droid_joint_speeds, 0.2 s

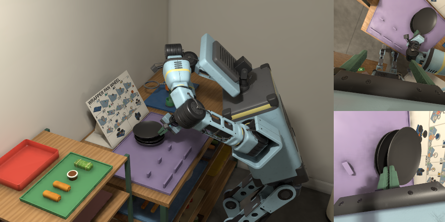R joints 132 18 -124 119 56 -80 39, 503 -118 904, 59 -22 -77, 73 -26 63, 4. L joints 147 19 -75 84 -60 116 -104, 426 76 1266, 0 0 -100, 0 -100 0, 110. Torso joints 418. Base. Camera 286 1674 2193, 9 -84 -54, -99 -10 0

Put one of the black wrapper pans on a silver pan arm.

[0.27, 0.44, -0.05, 0.26, 0.05, 0.10, -0.25, 1.00, -0.03, -0.01, -0.02, 0.01, -0.01, -0.02, 0.00, 0.00, 0.009, 0.000, 0.000, 0.00]
